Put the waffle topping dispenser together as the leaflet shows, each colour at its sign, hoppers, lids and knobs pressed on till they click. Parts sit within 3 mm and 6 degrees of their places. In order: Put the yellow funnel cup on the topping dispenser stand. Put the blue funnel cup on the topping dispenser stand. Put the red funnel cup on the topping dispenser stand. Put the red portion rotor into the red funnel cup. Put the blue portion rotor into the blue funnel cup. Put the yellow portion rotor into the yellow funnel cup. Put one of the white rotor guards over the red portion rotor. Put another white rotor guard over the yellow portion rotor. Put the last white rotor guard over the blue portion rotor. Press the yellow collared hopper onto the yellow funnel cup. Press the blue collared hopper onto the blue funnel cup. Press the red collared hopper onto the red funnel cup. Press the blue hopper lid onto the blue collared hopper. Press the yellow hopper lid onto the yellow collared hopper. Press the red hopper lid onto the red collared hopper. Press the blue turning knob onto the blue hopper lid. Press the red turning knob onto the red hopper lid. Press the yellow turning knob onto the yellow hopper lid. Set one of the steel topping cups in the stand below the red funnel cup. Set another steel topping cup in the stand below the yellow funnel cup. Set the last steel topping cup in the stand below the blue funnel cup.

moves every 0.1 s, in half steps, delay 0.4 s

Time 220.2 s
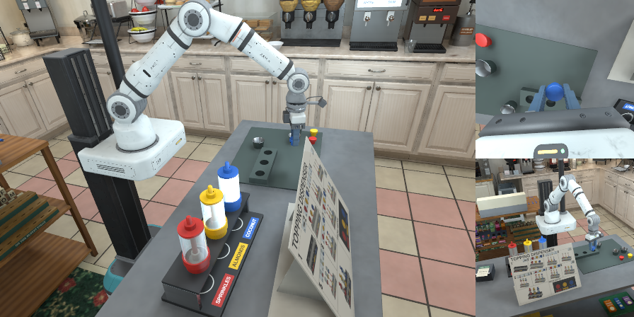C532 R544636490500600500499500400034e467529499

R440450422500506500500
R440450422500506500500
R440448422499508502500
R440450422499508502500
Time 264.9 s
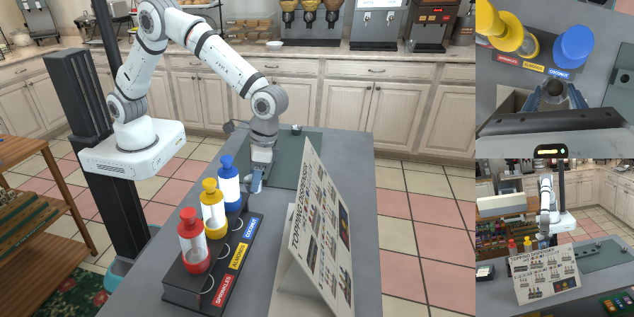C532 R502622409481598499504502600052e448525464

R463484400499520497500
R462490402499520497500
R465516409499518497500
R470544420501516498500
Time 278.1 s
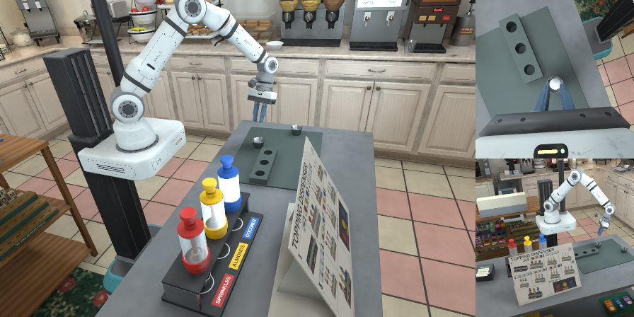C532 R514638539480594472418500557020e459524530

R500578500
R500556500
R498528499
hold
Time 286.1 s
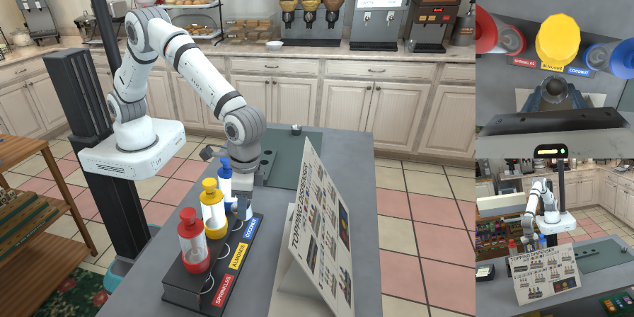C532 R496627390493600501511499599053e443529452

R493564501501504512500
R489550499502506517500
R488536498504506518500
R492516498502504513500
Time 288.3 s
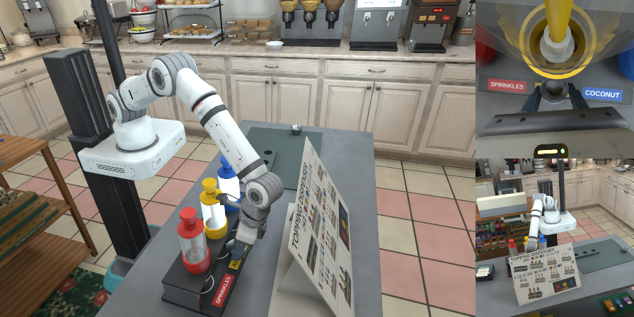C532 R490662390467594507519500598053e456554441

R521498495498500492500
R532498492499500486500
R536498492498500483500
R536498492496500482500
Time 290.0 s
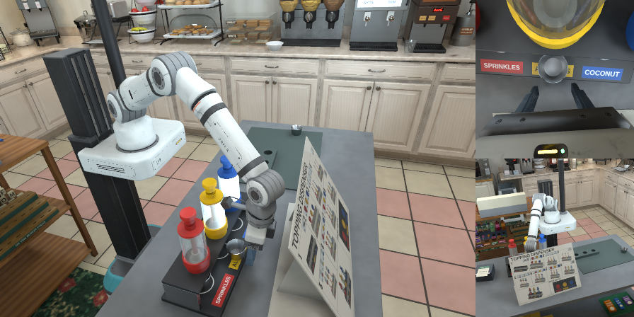C532 R500662387484598506522498598065e456554441

R486502497513516498500
R484502500511512501500
R486500504506506506500
R486498504506502510500
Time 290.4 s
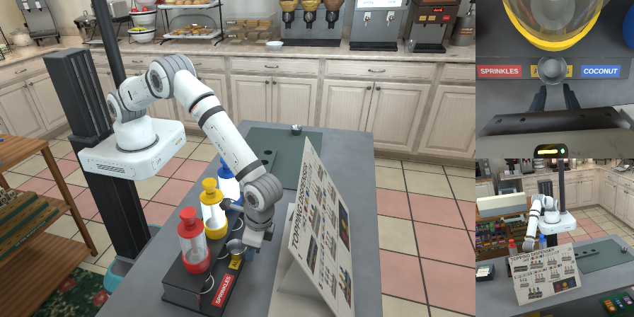C532 R499662387485598511528493596029e455555439

R486498504505498512500
R485500503504498514500
R486498504504498514500
R486498506507498513500
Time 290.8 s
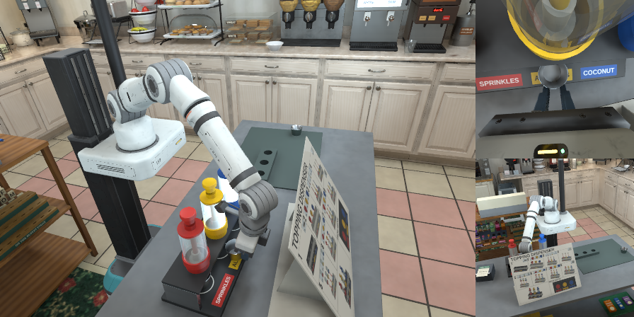C532 R496663388485597519536488593020e454557436

R488498505507498513500
R488498505504498514500
R487500507504498514500
R487500507505498512500
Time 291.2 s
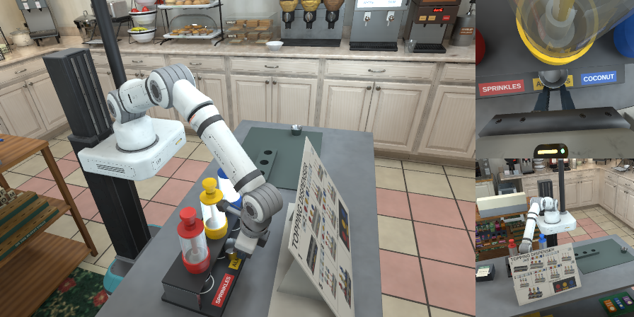C532 R493662388475594522536488593020e455560436

R486498504505498512500
R486498504504498514500
R487500507505498512500
R488498505505498512500
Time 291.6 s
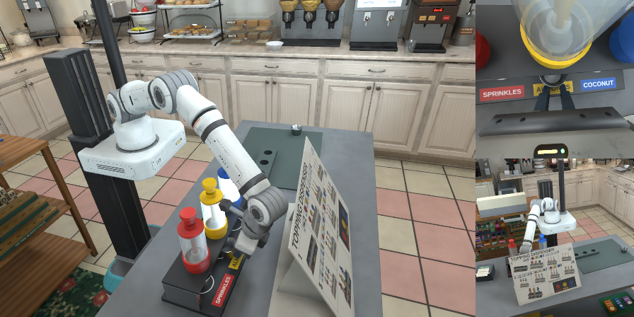C532 R491662390466591525536488593020e456564435

hold
hold
hold
hold
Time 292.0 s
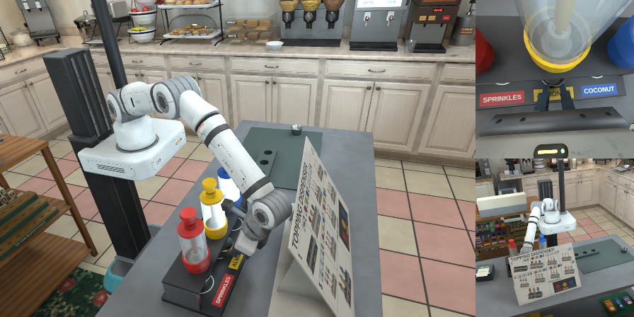C532 R488662391458586528536488593020e458567435

hold
R497500501501500503500
R494500503502500505500
R492500502503500506500
R492498502503500506500
R489498503
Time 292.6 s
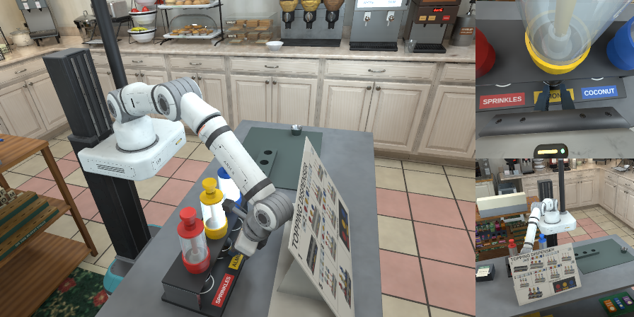C532 R488662391456585528536488593020e458569435

R488500505
hold
R497498501
hold
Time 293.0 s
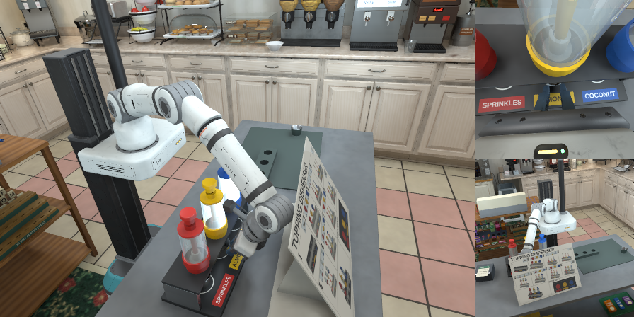C532 R486662391452582530536488592020e459571434

hold
hold
R508498498498500495500
R514496494495500488500
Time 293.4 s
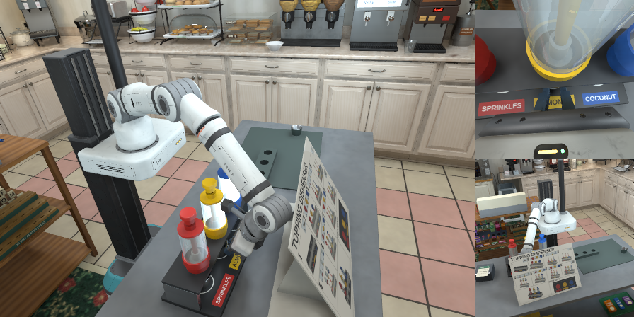C532 R485662392452582530536488592020e458569435

R518492492493502483500
R519490490492502482500
R516478483490502481500
R506464476485502481500
R494448465481502485500
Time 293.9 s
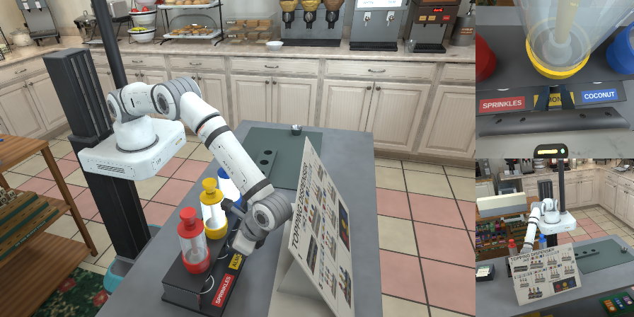C532 R486661391455585529536488593020e458567435

R485436460481502490500
R483422464484502491500
R486408472488500493500
R492398485
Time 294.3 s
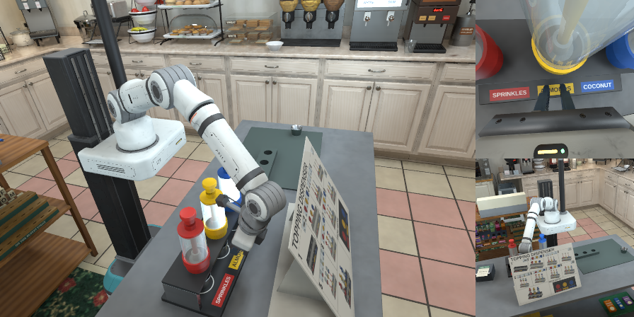C532 R489657388468592522535490593020e454559436

R498394495497500501500
R502392501
R503394511500498500500
R513404532502490501500
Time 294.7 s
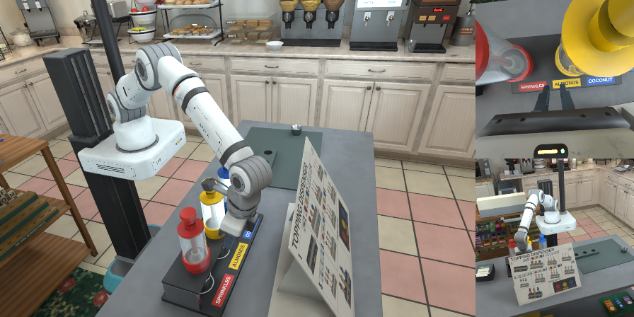C532 R486641380475596511536499593020e448546439

R523420555502484501500
R533452579499480502500
R535484591499476502500
R537508597501474503500
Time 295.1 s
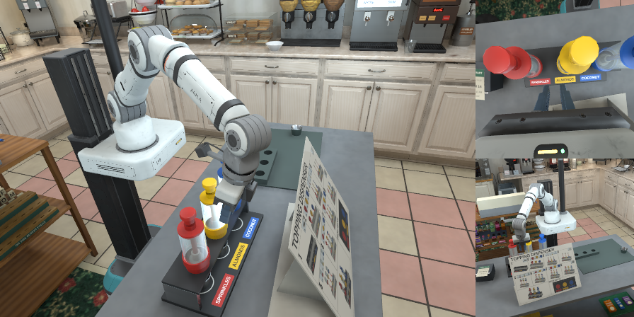C532 R486618381475596510536500593020e444537444

R538518598502474501500
R538522598502474501500
R538522598500474500500
R538524598500474500500
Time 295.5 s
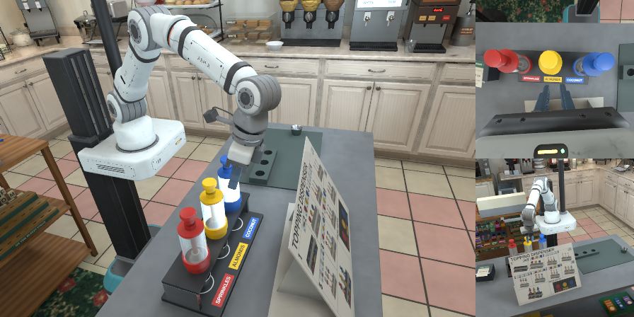C532 R492607396473596506522501598020e445527456

R537522597502474501500
R537522597502474501500
R539522596500474500500
R539522596500474500500
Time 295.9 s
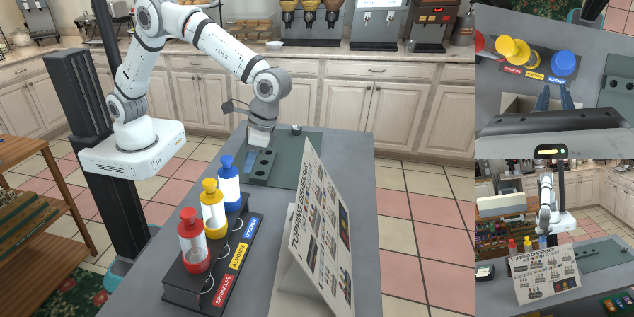C532 R500611417471596500502500600020e447522467

R539522596500474500500
R537524597502474501500
R538522598502474501500
R538522598500474500500
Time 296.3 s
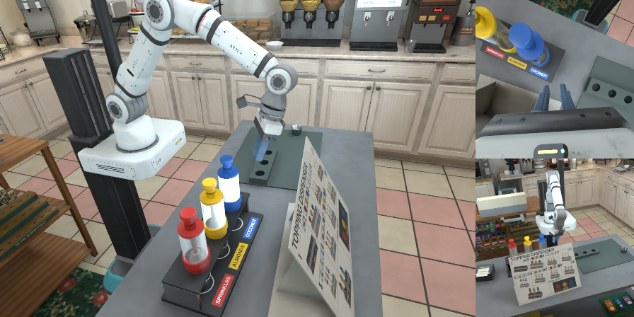C532 R509616437471595494482500598020e451520478

R539524596500474500500
R538524595500474500500
R539524596499474502500
R539522596499474502500
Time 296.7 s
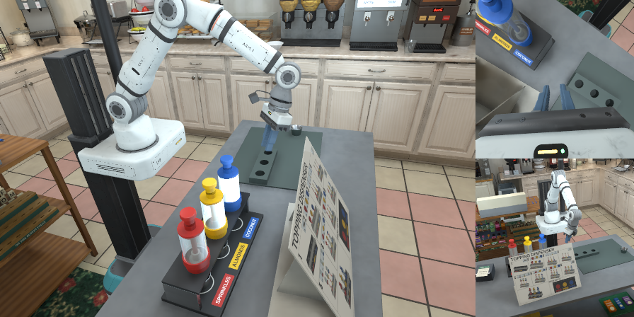C532 R517621458472595489463500593020e456521488

R539522596502474501500
R539522596502474501500
R539524596500474500500
R541524597500474500500
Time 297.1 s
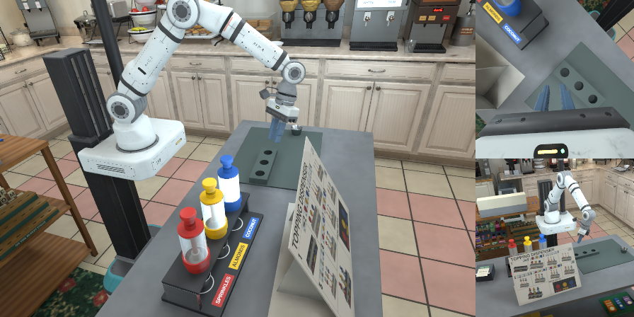C532 R526626479474595483446500584020e462524498

R541524597500474500500
R539524596500474500500
R538524598500472500500
R539522596500472500500
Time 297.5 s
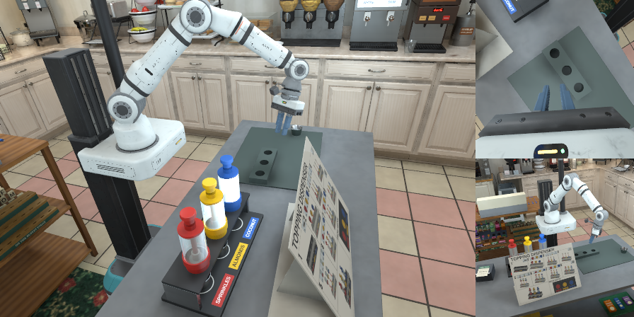C532 R534631500477595478430500572020e468529509

R539522596500474500500
R541524597500474500500
R541524597500474500500
R541524597501474498500
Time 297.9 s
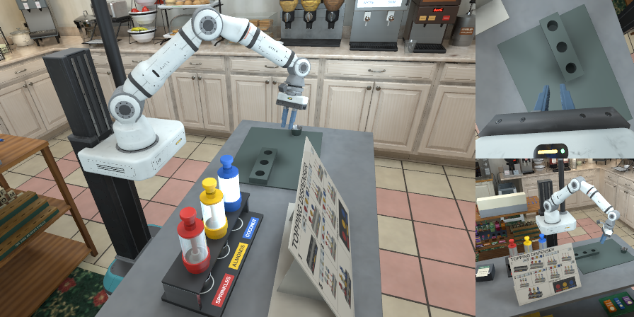C532 R543636521481594473418500557020e473538521

R538522591501476498500
R523514555500484500500
R507506520
hold
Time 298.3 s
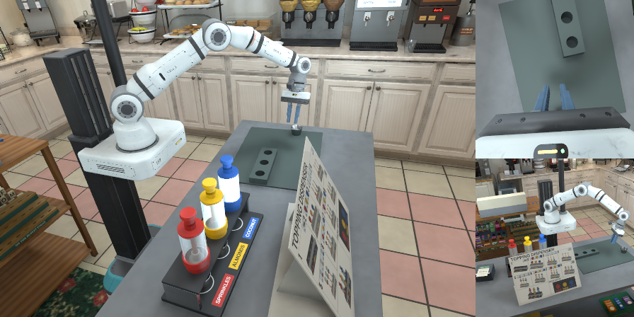C532 R552641542486594469408499539020e478550533

hold
R515514535498490499500
R529530565498482499500
R523544558500486500500
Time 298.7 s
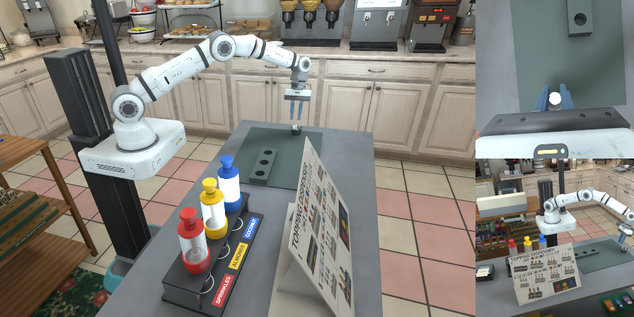C532 R557644554490594468404500528020e481560540

R511542526500492500500
R504524505
R501508503
hold
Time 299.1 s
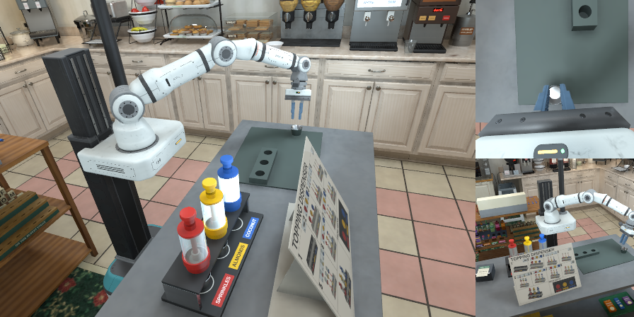C532 R560647561493594467402500522020e482568545

hold
hold
hold
R500500500500500500540
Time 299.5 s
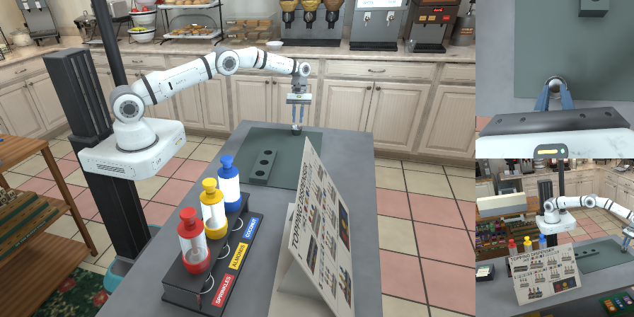C532 R561653565494594466402500518020e483575547

R500500500500500500540
R500500500500500500540
R500498500500500500540
R500498500500500500534
hold
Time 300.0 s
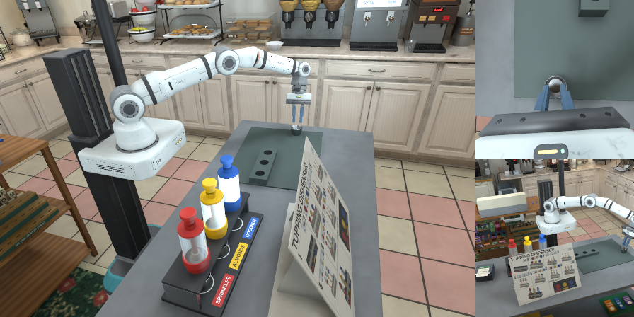C532 R561653565494594466402500518020e483575547

hold
hold
hold
hold
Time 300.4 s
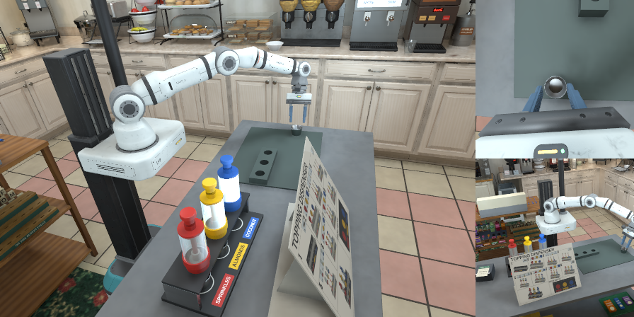C532 R561653565494594466402500518053e483575547

R498512499
R498532499
R498546499
R500548500
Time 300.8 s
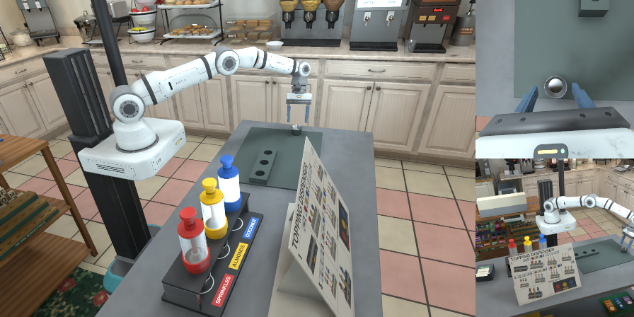C532 R561653565494594466402500518069e483575547

R497536501
hold
R500502500
hold
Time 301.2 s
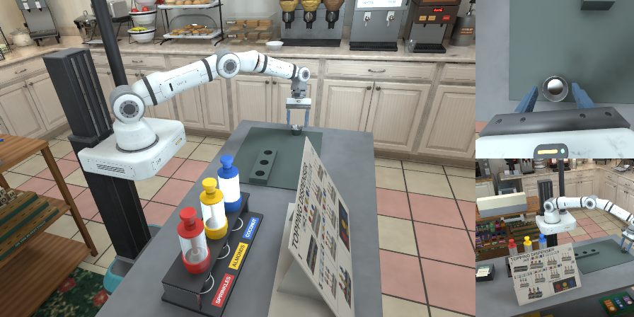C532 R561660565494594466402500518069e484578547

hold
hold
R498498499500500500478
hold
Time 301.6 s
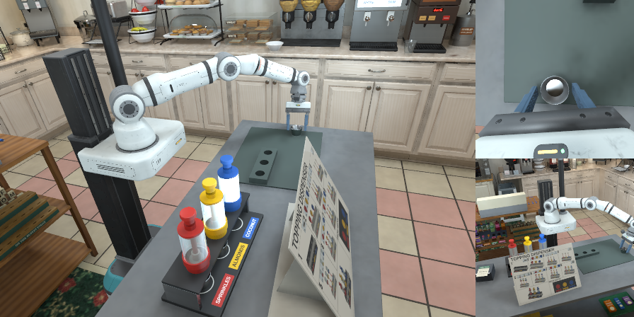C532 R561663565494594466402500518069e484580547

R500500500
hold
hold
hold
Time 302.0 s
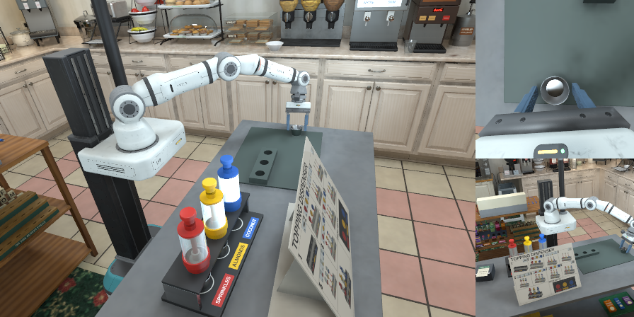C532 R561663565494594466402500518065e484580547

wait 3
R498476499
R497454494501502498500
R488444464502510496500
R475452432504520497500
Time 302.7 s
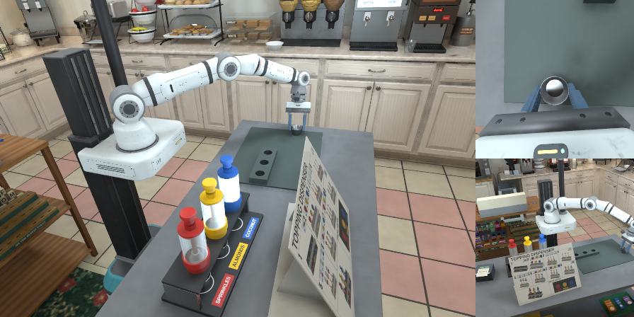C532 R561663565494594466402500518052e484581547

R466462411505524496500
R462470405505526496500
R462474402503526495500
R464476401503528495500
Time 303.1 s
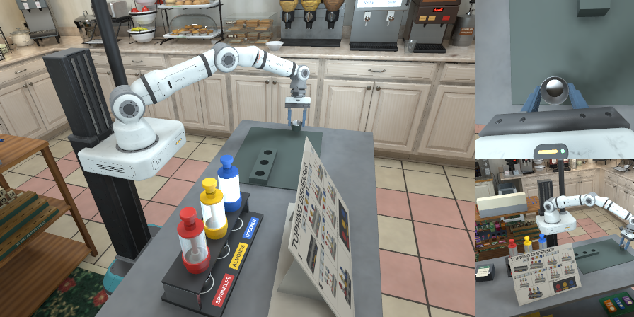C532 R559655559494594467403501523052e483571545

R464476401503528495500
R463474403505526496500
R463476403505526496500
R463476403503526495500
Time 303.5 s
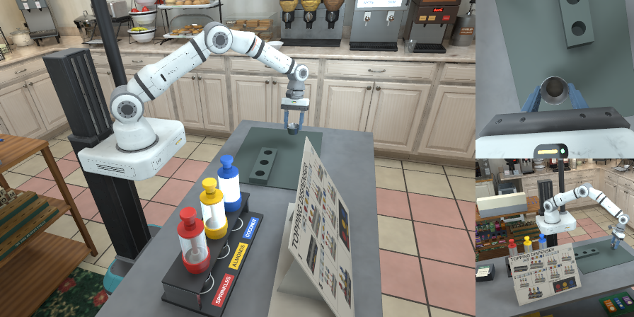C532 R552649539492596472409504541052e479551533

R464476401503526495500
R464474401503526495500
R464476401505526496500
R465476404505528496500
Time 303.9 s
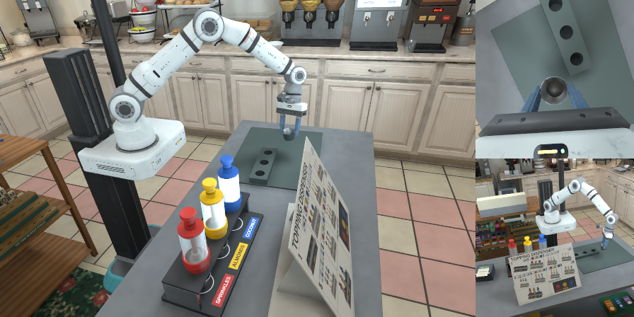C532 R544644518490597477419506559052e474538520

R465476404502528496500
R466476402503526495500
R464476401503526495500
R464476401503526495500
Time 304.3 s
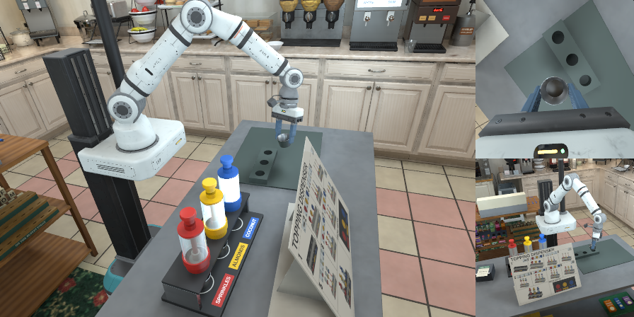C532 R536639497490598483432506573052e467529508

R465476404503526495500
R466476402505526496500
R466476402505526496500
R466476402503526495500
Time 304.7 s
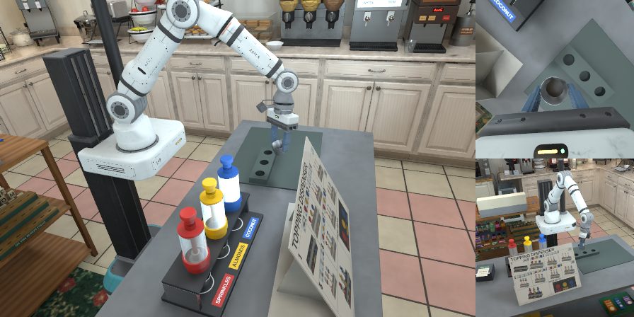C532 R529634476491599487449507586052e461523497

R466476402503526495500
R464478401503526495500
R464478401503526495500
R466476402503526495500
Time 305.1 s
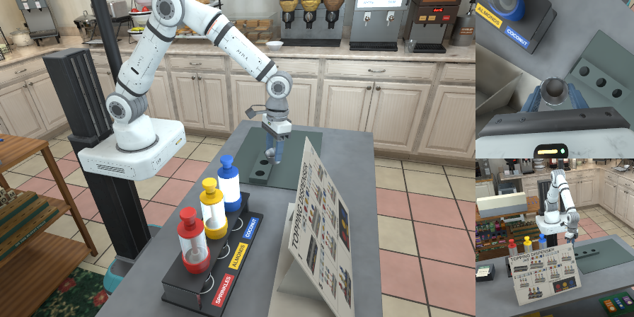C532 R522630457492599492464505593052e454520486

R466476402503526495500
R466482402503526495500
R467504405503526495500
R470532416505524496500
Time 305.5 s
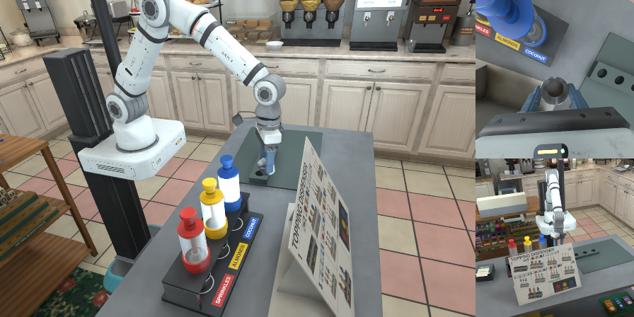C532 R514624434496600496486503599052e448518477

R481562442502516496500
R490580472500508500500
R498582492
R498576499
